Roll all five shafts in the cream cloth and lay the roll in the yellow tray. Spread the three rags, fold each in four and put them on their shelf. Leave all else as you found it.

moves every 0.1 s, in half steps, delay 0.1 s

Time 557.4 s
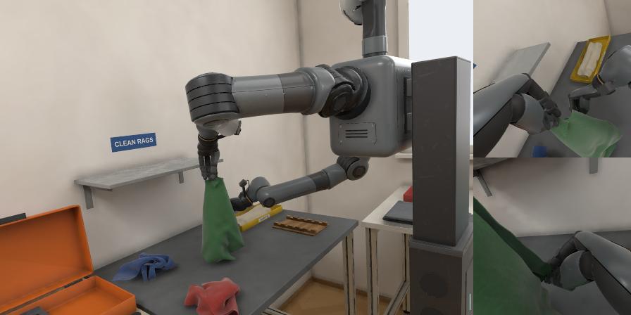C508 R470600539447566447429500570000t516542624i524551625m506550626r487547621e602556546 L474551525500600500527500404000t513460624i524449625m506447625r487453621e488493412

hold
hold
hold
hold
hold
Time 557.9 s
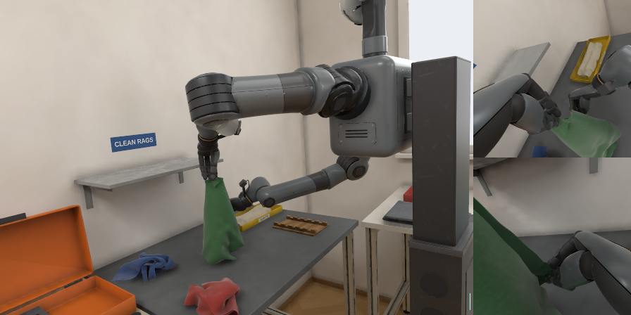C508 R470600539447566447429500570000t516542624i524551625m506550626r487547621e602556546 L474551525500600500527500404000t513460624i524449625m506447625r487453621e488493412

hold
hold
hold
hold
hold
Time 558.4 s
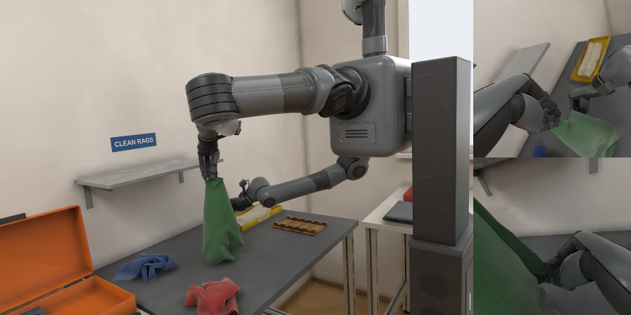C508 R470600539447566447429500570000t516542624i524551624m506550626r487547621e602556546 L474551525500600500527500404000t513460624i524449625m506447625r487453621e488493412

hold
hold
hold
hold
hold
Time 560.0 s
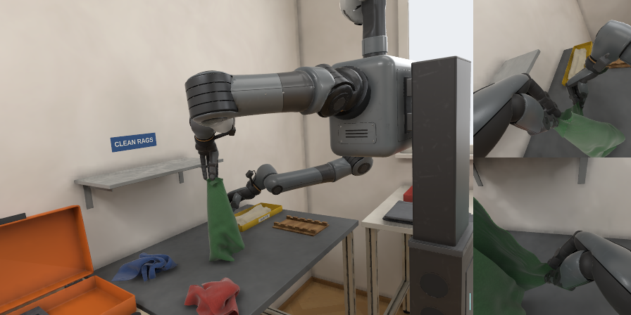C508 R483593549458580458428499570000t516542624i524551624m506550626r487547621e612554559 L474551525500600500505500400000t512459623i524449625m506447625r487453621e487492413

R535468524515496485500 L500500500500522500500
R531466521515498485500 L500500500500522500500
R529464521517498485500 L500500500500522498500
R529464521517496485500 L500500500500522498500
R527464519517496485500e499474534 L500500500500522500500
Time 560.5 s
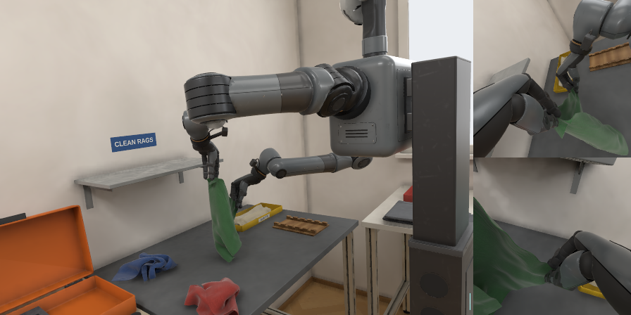C508 R493584556471591470427499568000t516542624i524551624m506551626r487547621e615549568 L474551525500600500484500401000t512459623i524449625m506447625r487453621e486493415

R523460517515496485500 L500500500500522500500
R523458515515496485500 L502500500500522500500
R521454515517498485500 L500500498500522500500
R517452513517498485500 L500498498500524500500
R516452511517496485500 L500498500500524500500
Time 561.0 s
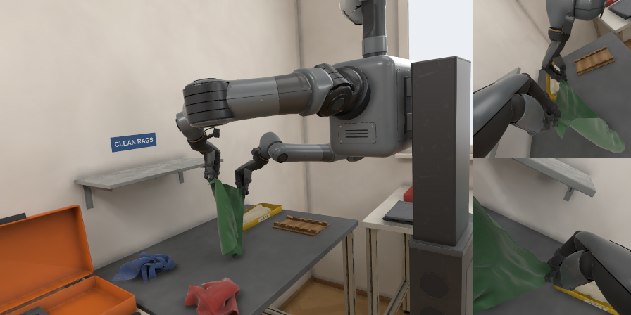C508 R499573560485597484425499566000t516542624i524551625m506551626r487547621e613542575 L474551525500600500463500407000t512459623i524450625m506447625r487453621e485495418

R514450509517496485500 L500500500500522500500
R514448509517498485500 L500500502500522500500
R514448509517498485500 L500500500500522500500
R514450507517496485500e473468517 L500500500500522500500
R512454507515498487500e477468517 L500500500500520500500
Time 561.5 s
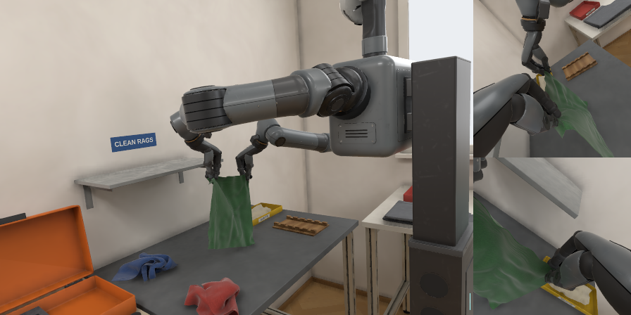C508 R504559563499600499423499563000t516543624i524551625m506551626r487547621e606535579 L474551525500600500444500417000t512459623i524450625m506447625r487453621e484498422

R510462506512498489500 L500498500498516500500
R508470504508498490500 L500498500498512500500
R506480502506498494500 L500500500500508500500
R502490500 L502500500500504500500
R502496500502500498500 L502500498500502500500
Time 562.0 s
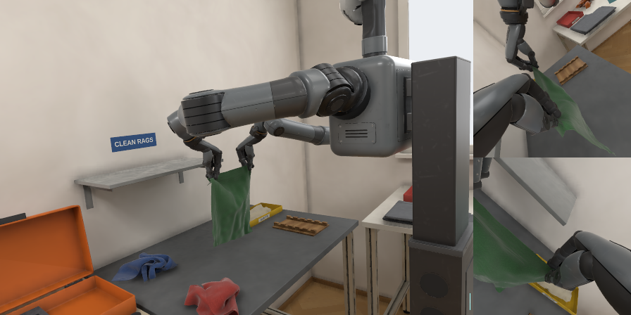C508 R506552565505600507422500562000t515543624i524551625m506551626r487547621e603531581 L474551525500600500436500424000t512459623i524450625m506447625r487453621e483499425

hold
R500500500 L500500500
hold
hold
hold
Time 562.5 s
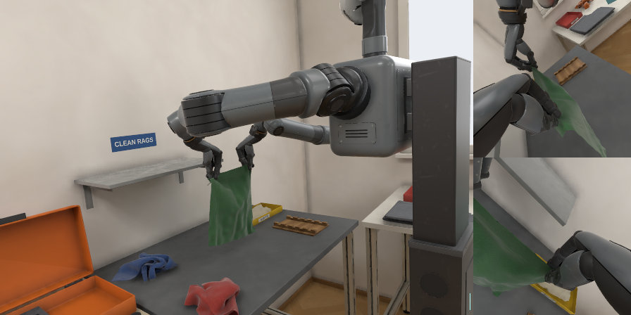C508 R506552565506600508422500562000t515543624i524551625m506551626r487547621e603531581 L474551525500600500435500424000t512459623i524450625m506447625r487453621e483499425

hold
hold
hold
hold
hold
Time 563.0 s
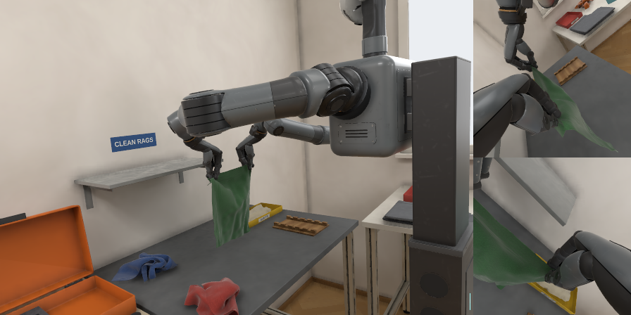C508 R506552565506600507422500562000t515543624i524551625m506551626r487547621e603531581 L474551525500600500435500424000t512459623i524450625m506447625r487453621e483499425

hold
hold
hold
hold
hold
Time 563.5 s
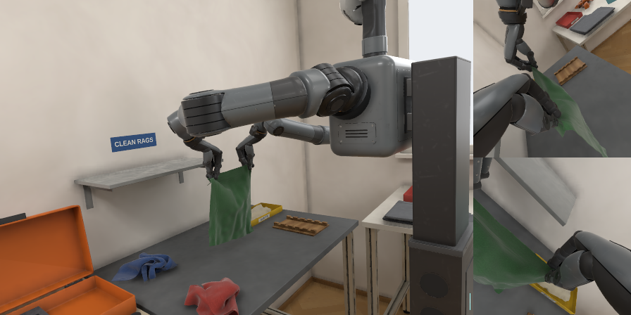C508 R506552565506600507422500562000t515543624i524551625m506551626r487547621e603531581 L474551525500600500435500424000t512459623i524450625m506447625r487453621e483499425

hold
hold
hold
hold
hold
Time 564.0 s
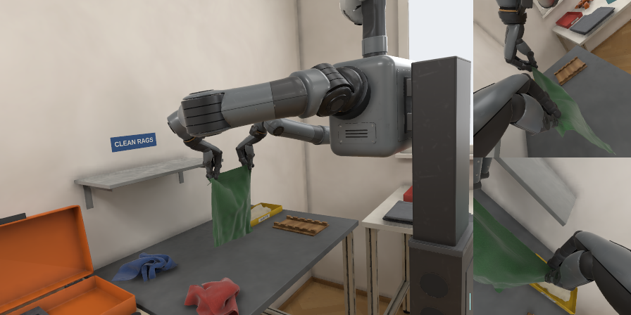C508 R506552565506600507422500562000t515543624i524551625m506551626r487547621e603531581 L474551525500600500435500424000t512459623i524450625m506447625r487453621e483499425

hold
hold
hold
hold
hold
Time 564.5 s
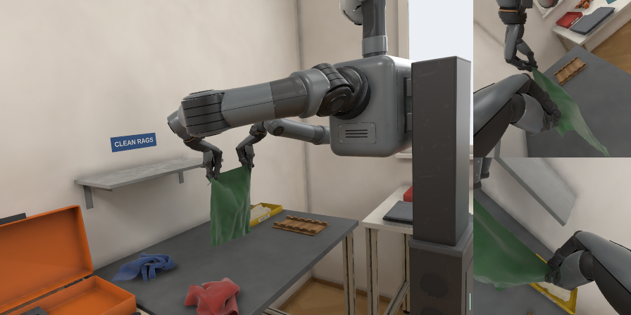C508 R506552565506600507422500562000t515543624i524551625m506551626r487547621e603531581 L474551525500600500435500424000t512459623i524450625m506447625r487453621e483499425

hold
hold
hold
hold
hold
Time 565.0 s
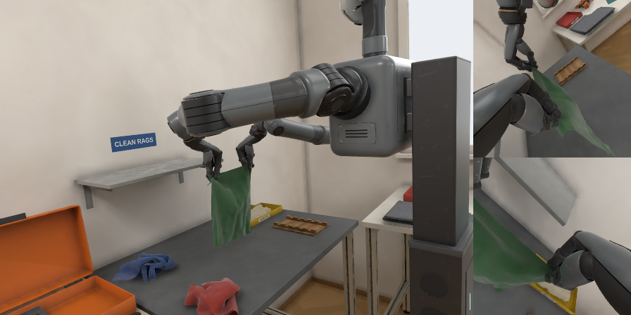C508 R506552565506600507422500562000t515543624i524551625m506551626r487547621e603531581 L474551525500600500435500424000t512459623i524450625m506447625r487453621e483499425

hold
hold
hold
hold
hold
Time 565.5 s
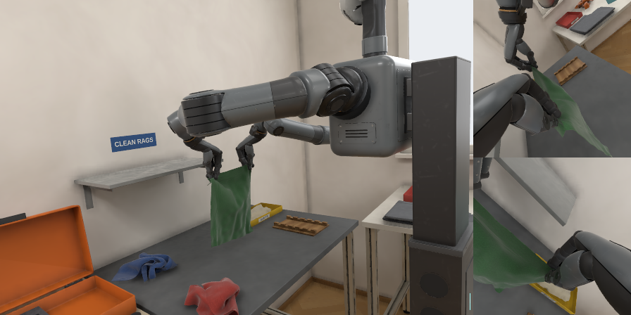C508 R506552565506600507422500562000t515543624i524551625m506551626r487547621e603531581 L474551525500600500435500424000t512459623i524450625m506447625r487453621e483499425

hold
hold
hold
hold
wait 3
R497500512 L497500512
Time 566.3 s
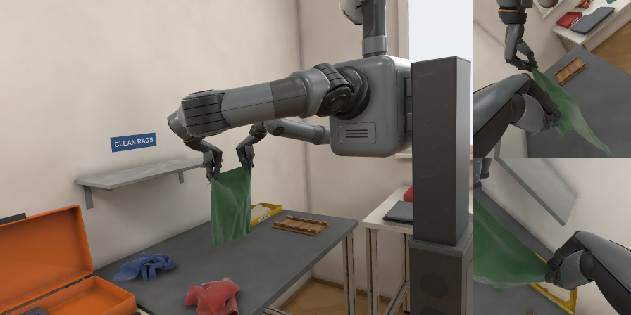C508 R506552565506600507422500562000t515543624i524551625m506551626r487547621e603531581 L474551525500600500435500424000t512459623i524450625m506447625r487453621e483499425

R495502528 L493502526
R492502542 L490504540
R494506546 L494506546
R511520532 L511520526500504502500e497508522
R530534509 L530536499502508502500e502506494
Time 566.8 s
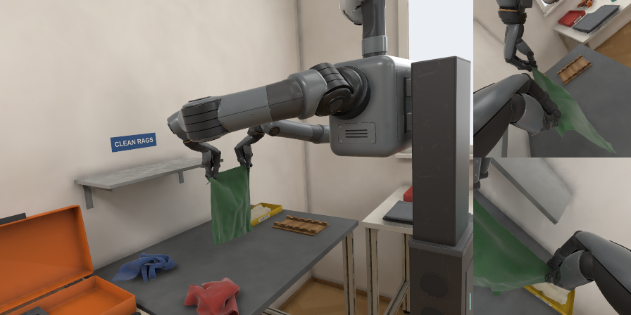C508 R506556574506600507422500562000t515543624i524551625m506551626r487547621e606530583 L474555534500600500434500425000t512459623i524450625m506446625r487453621e481502433

R541542484502500502500 L543542478502508500500
R543544468504502502500 L546544464500508500500
R544548464504500502500 L542548464500508500500
R541552468504500504500 L539552468500510500500
R539554470504500506500e544520492 L537552470500510500500
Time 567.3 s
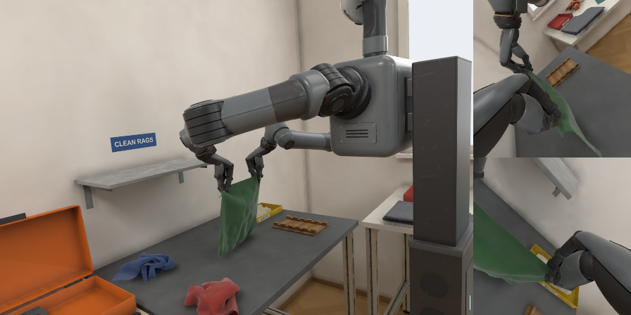C508 R517567567503599510422496563000t515543624i524551625m506551626r487547621e617537581 L485566526500600500428500430000t512459623i524450625m506446625r487453621e484505426

R541552468506500506500e542518492 L539552470500508500500
R543552468506500504500e541518488 L541552468500508500500
R541552466506500504500e541520486 L539552468500510500500
R539552466506500506500e539518486 L539552468500510498500
R539554468504500506500 L539552468500508498500
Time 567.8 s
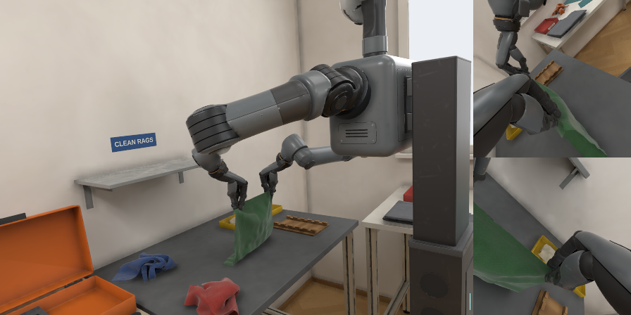C508 R527581558497599515423489562000t515543624i524551625m506551626r487547621e629542578 L495581518500600500422500437000t512459623i524450625m506446625r487453621e486509421

R541554470504500504500 L539552470500508500500
R541554468506498504500 L537552470500508500500
R541552468506498506500 L539552468500510500500
R541552468504500506500t506531484 L539550470500510500500
R541552468504500506500e529510483 L539552470500508500500
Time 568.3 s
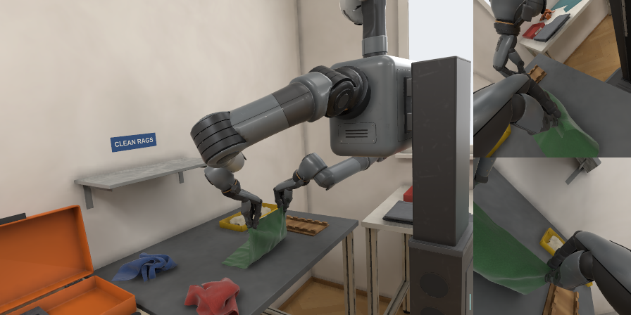C508 R538596550492598519423482562000t515543624i524551625m506551626r487547621e639546572 L506596509500600500417500444000t512459623i524450625m506446625r487453621e489514417

R541554468506500506500e525510483 L539552470500508500500
R541554468506500506500e525512481 L539552468500508500500
R541552468504500506500e523512479 L539550470500510500500
R539550468504500504500e521510479 L537550470500510500500
R537548470504500504500e517510479 L535548471500508500500
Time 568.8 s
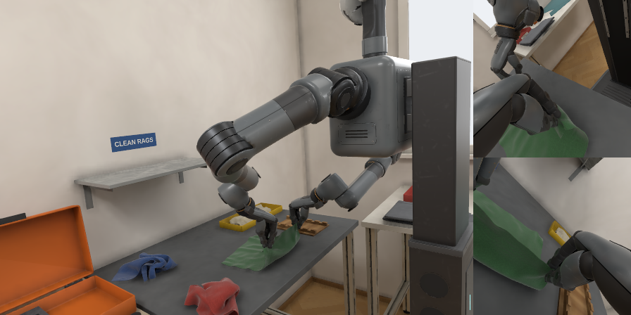C508 R550611540486596524425474561000t515543624i524551625m506551626r487547621e645549567 L518611500500600500413500451000t512459623i524450625m506446625r487453621e493519414

R531542475504500504500 L531540475502506500500
R527534479504500504500 L527534479500506500500
R521524485 L519526485500504500500
R514518489502500502500 L512518491
R506510494 L506508494500502500500t509469485
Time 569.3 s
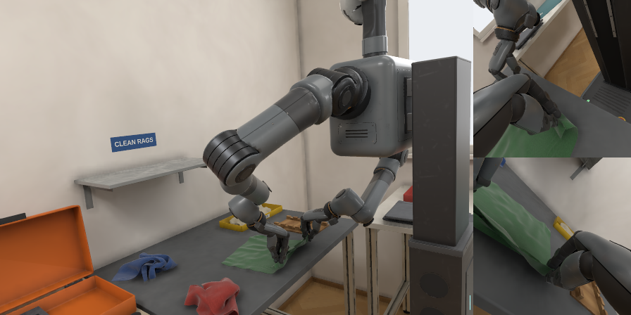C508 R556618536483595526426470560000t515542624i524551624m506551626r487547621e648551563 L523619496500600500411500454000t512459623i524450624m506446625r487453621e495523413

hold
R500500500 L500500500
hold
hold
L500500498500506500500
L500500498500514500500e491496514
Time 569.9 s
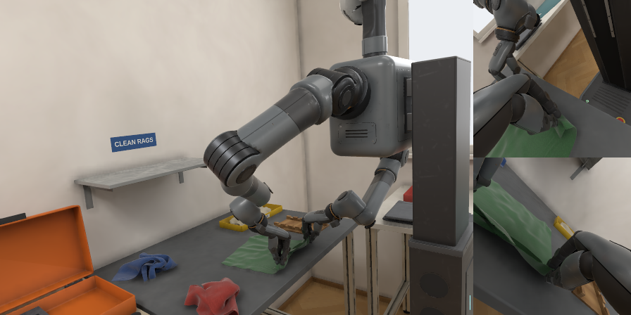C508 R556619536483595526426470560000t515542624i524551624m506551626r487547621e648552563 L523619495500600500410500457000t512458623i524450624m506446625r487453621e495523413

L500500500500522500500
L498500500500528500500
L498500498500530500500
L498500496500530500500
L500500498500530500500
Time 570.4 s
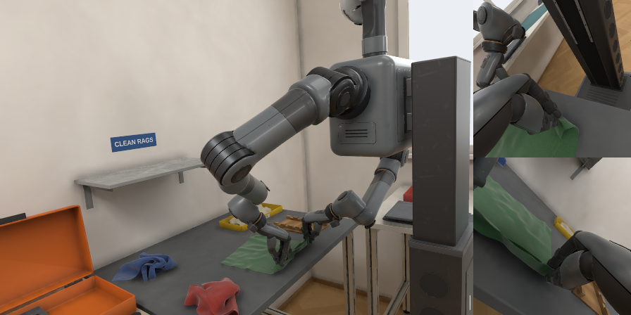C508 R556619536483595526426470560000t515542624i524551624m506551626r487547621e648552563 L523619495500600500402500481000t512458623i524451624m506446625r487453621e493524419

L498502498500532502500
L498500498500532500500
L500500498500532500500
L500500498500530500500
L498500496500530500500
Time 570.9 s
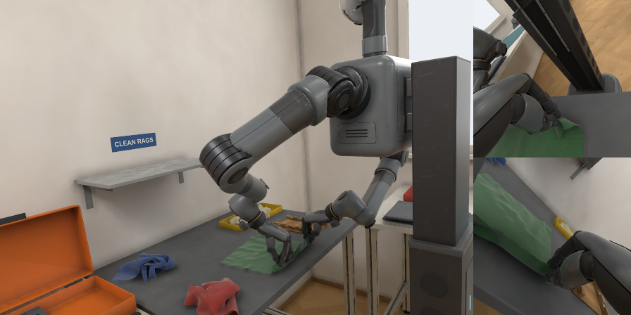C508 R556619536483595526426470560000t515542624i524551624m506551626r487547621e648552563 L523619494500600500401500510000t512458623i524451624m506446626r487453621e491526425

L498500498500530500500
L500502498498532500500i499517492
L498500498500532502500
L500500498500530500500
L500500498500530500500
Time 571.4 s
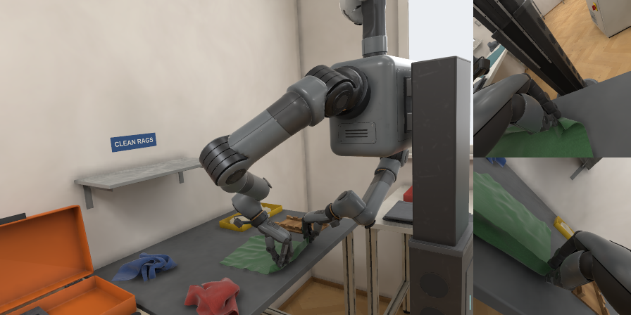C508 R556619536483595526426470560000t515542624i524551624m506551626r487547621e648552563 L522619493500600500408500539000t512458623i524452624m506446626r487453621e490527432

L500502498500528500500
L500502498500522502500
L498500498500514502500
L500500498500508500500
L500500498
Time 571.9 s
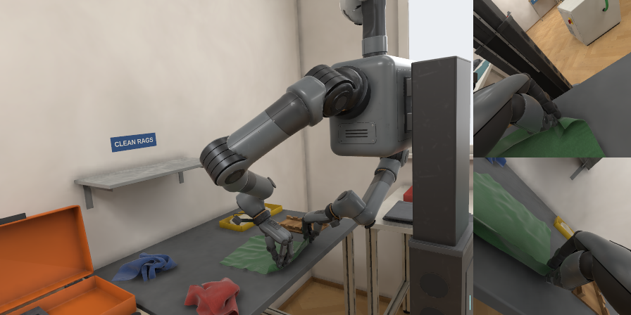C508 R556619536483595526426470560000t515542624i524551624m506551626r487547621e648552563 L522620493500600500416500555000t512458623i524452624m506445626r487453621e490527435

hold
hold
R504500498508500508500 L504496496505500512500
R506498496513500517500 L508492492513500523500
R508496494517500521500 L512490491519500525500
R508496492517500521500t506531485m500488494r500501500 L512492491519500525500m500512494r500499500
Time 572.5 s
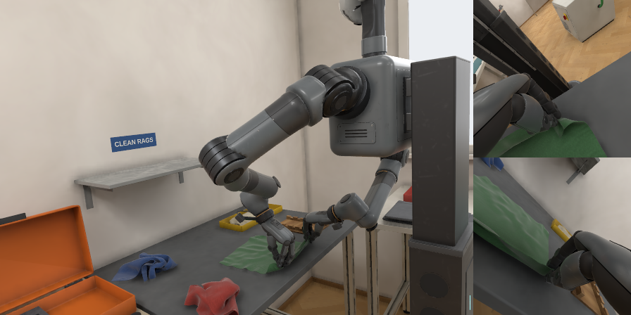C508 R556618536476592532429461558000t515542624i524551624m506550625r487547621e649552561 L523619492489599506417487555000t512458623i524452624m506445626r487453621e490526430

R508498492517498521500t504521490i499491495m500495496r500505500 L510494492517500527500t507480491i499509496m500507496r500495500
R506498496515498519500t502501497i501506500m500507499r499509500e492506496 L508496492517500525500t506499498i501492501m500497498r499490500
R504498498511500514500t501487500i501516502m500513500r498520502 L506496496515500521500t505513501i501485501m500489499r498480502
R502498498506500508500t501484500i501515500m500512499r499514501 L506498496509500514500t506516501i502484501m500490499r499485501
R502498498t500486501m500510500r499508499 L504496498506500508500t503515501i501487499m500492500r499492499
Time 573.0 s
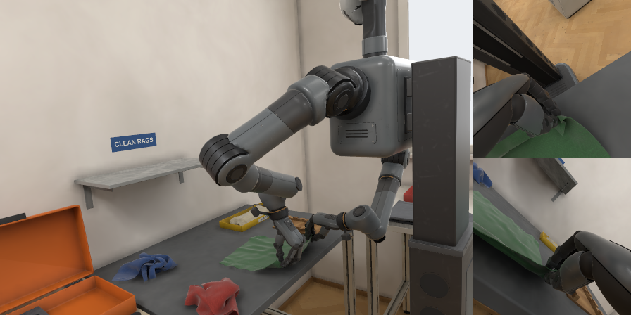C508 R558617534461581544437442551008t517536623i525562625m506560625r486562622e648554559 L525617491468592521423461551008t516464623i525441625m506438624r486438622e492525424

R504496498t500494500i500503499m500505500 L504494496t500506500i501495499m500498500
R508490494 L506488496
R510482490i500499500 L508480494t499499500
R512470491498500496500 L508468492496500494500
R510464490496500494500 L508462492493500488500
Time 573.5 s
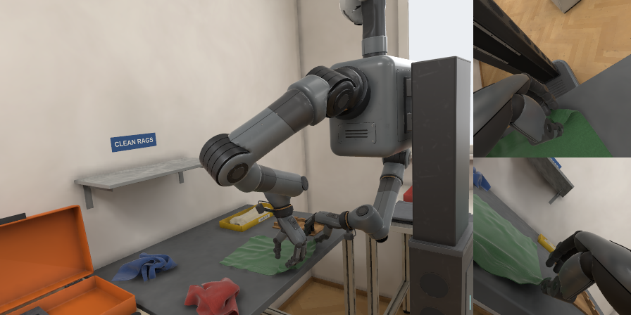C508 R560614533461581544436442551023t517527623i525566624m506566624r486566621e650553560 L526613490466592522424460551023t517473623i525433624m506434624r486434621e491523422

R506476494496500496500 L504474496494500490500
hold
L500500500498500500500
hold
hold
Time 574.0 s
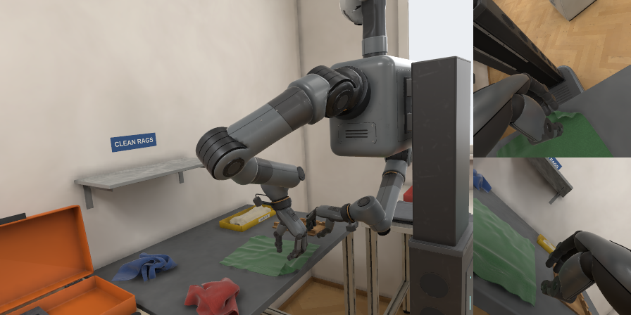C508 R561610532463583542435445552023t517527623i525566624m506566624r486566621e652552561 L527609489471594519422466552022t517473623i525433624m506434624r486434621e490521422

hold
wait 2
R496496506496500496500t500496500i500504500m500504500r500505500 L498504502496500494500
R490490510490500492500t500493500i501507500m500507500r499507500 L496506504492500490500
R485488513486500489500 L496506506491500486500
R483488515486498489500m500503500 L496508506491500484500
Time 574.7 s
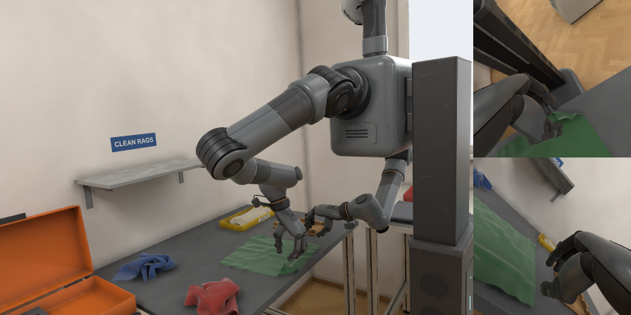C508 R559608534468587537432452555035t517521623i526572624m506572625r485572621e652551562 L527610489478596514420474553022t517473623i525433624m506434624r486434621e489522425

R483488515486498489500e495486524 L496510506491500484500
R483486513486498489500 L494510504489500484500
R483486513486498489500 L494508504489500484500e495502526
R485486515486498489500 L496508506489500484500
R483488517484498489500 L496510504489500484500
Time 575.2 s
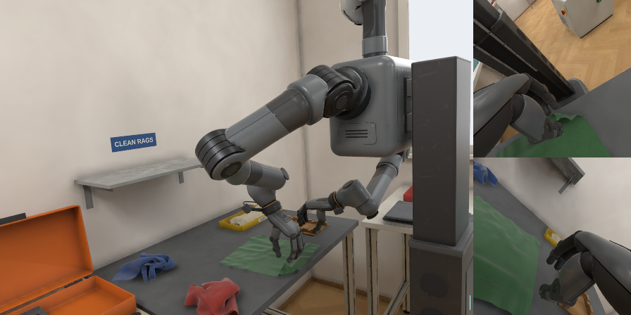C508 R555606537475594526427465559036t517520623i526573624m506573625r485573621e651547568 L526613490492600506417490555022t517473623i525433624m506434624r486434621e488523430

R481490517484498489500 L496512504489500484500
R475494515486498489500 L496522504489500484500
R469500517488496490500 L498532502491500486500
R465508519489494488500 L509530488493500488500
R461514520489494488500 L521522475494500492500
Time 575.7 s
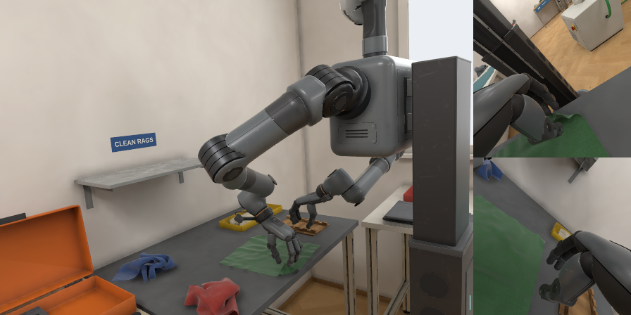C508 R549605541485598512422481560037t517520623i526573624m506573625r485573621e647545572 L526618490507600496417508555022t517473623i525433624m506434624r486434621e490528436

R459518520490494490500e463496516 L530512463496500496500
R457520518492492490500e459494516 L534504457
R457522520492490490500e459496512 L532488461500494500500
R457524520492492490500e462498510 L523472469500490500500
R463522516494492492500e464498508 L515466481500488500500
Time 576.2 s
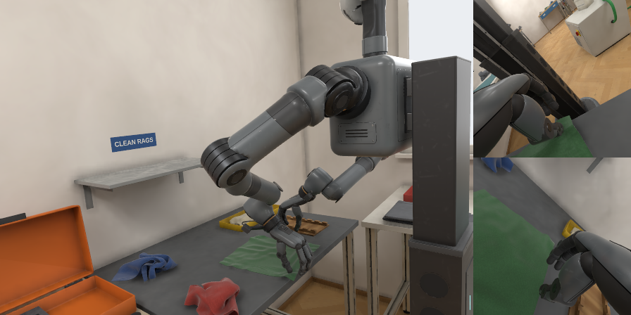C508 R538611546496600503416495554037t517520623i526573624m506573625r485573621e636544575 L534619481510599494415512552022t517473623i525433624m506434624r486434621e491526428

R469516513496494494500 L509468488500488500500
R484508507 L504480494500492500500
hold
R502500502500500500500
hold
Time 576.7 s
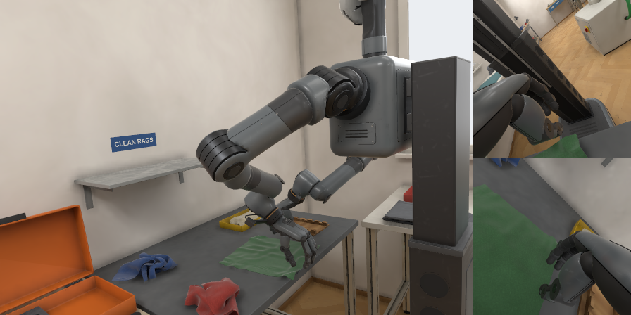C508 R533614548500600501414499552037t517520623i526573624m506573625r485573621e632544576 L536613478510599495412512546022t517473623i525433624m506434624r486434621e490523424

hold
L492498504500494500500t500504500i500497500m500496500r500496500
L486494507500486502500t500507500i501494500m500493500r499493500
L480490509502476502500
L475486513502470504500
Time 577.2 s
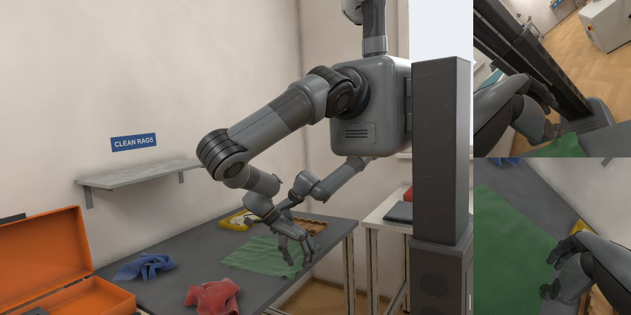C508 R533614548500600500414500552037t517520623i526573624m506573625r485573621e632544576 L534613480510599495409511540032t517477623i526429624m506429624r485429621e490521422

L469484515502466506500
L467484517502464506500
L465484517500464504500
L467484517500464504500
L467484517500462506500
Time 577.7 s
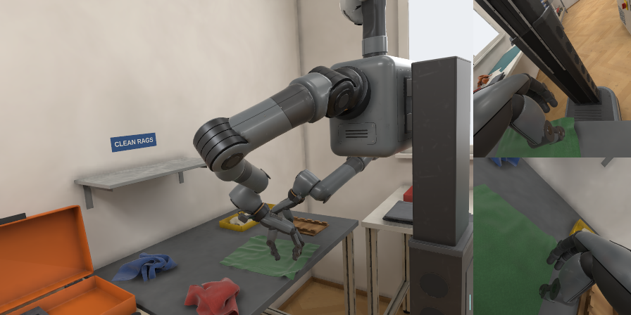C508 R533614548500600500414500552037t517520623i526573624m506573625r485573621e632544576 L524608484505600499400505504036t517479623i526427624m506427624r485427621e490514416

L467484517500462506500
L469484517500464506500
L473486515500464504500
L477492513500464504500e503480486
L484496511500462502500e503480486
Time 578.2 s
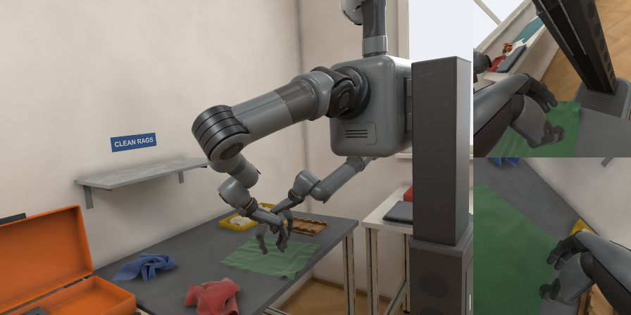C508 R533614548500600500414500552037t517520623i526573624m506573625r485573621e632544576 L516604488501600500404501472036t517479623i526427624m506427624r485427621e491508411

L490500508500462500500
L492502506500464500500
L494502508500464500500
L494502508500462500500
L494502508500462500500
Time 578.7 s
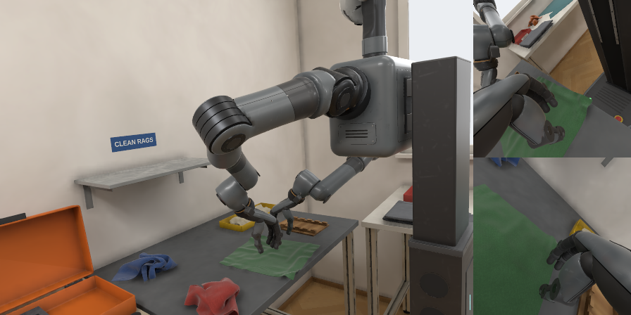C508 R533614548500600500414500552037t517520623i526573624m506573625r485573621e632544576 L513604491501600500420500440036t517479623i526427624m506427624r485427621e493505406

L492500508500464500500
L492500508500464500500
L494502508500462500500
L494502506500462500500
L492502506500462500500
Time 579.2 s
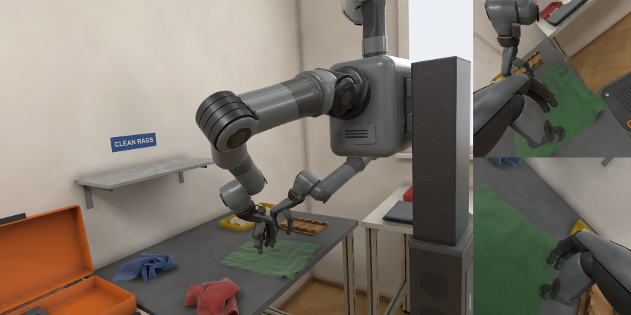C508 R533614548500600500414500552037t517520623i526573624m506573625r485573621e632544576 L511605493501600500446500416036t517479623i526427624m506427624r485427621e495504402

L492502508500462502500
L494502508500464502500
L494502508500464500500
L492502508500462500500
L492502508500462500500
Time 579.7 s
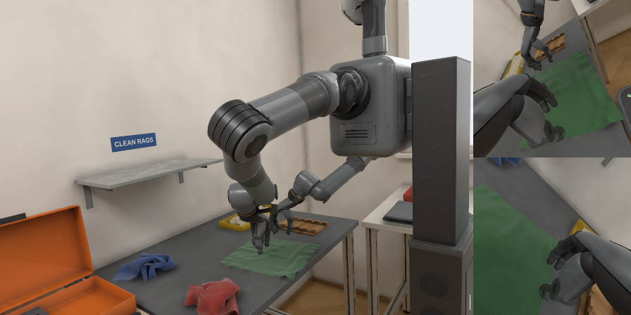C508 R533614548500600500414500552037t517520623i526573624m506573625r485573621e632544576 L509605495501600500481500402036t517479623i526427624m506427624r485427621e503512395

L492502508500462502500
L492502508500462502500
L492502508500462500500
L490502508500462500500
L492502508500462502500
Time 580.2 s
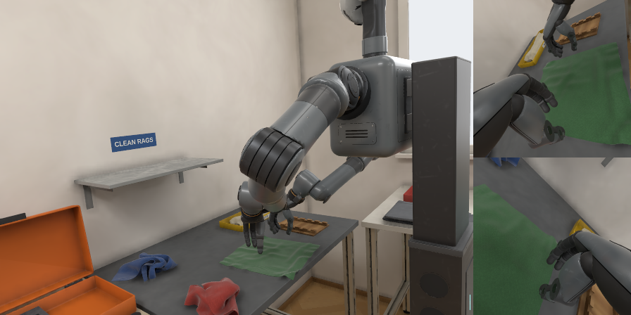C508 R533614548500600500414500552037t517520623i526573624m506573625r485573621e632544576 L507606497501600500514500401036t517479623i526427624m506427624r485427621e517526390

L492502508500464502500
L492502508500464502500
L494504506500462500500
L498510506500462500500
L498514506500464502500
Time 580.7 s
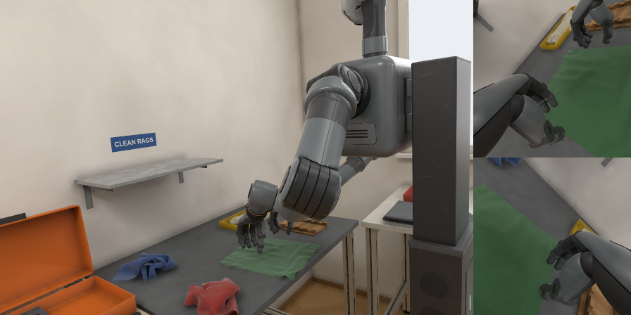C508 R533614548500600500414500552037t517520623i526573624m506573625r485573621e632544576 L505607498501600500548500412036t517479623i526427624m506427624r485427621e534540391

L500518504500464502500
L500520502500462502500
L500518504500462502500
L502518504500466502500
L502518502500470500500e539522528
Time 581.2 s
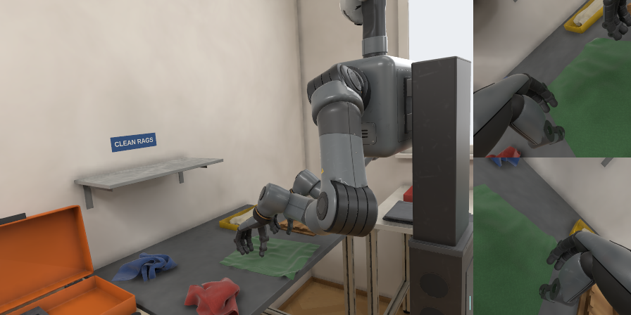C508 R533614548500600501414500552037t517520623i526573624m506573625r485573621e632544576 L505612500500600500576501435036t517479623i526427624m506427624r485427621e551551399

L500514502500476500500e525516521
L500508502500484502500
hold
hold
L500500500
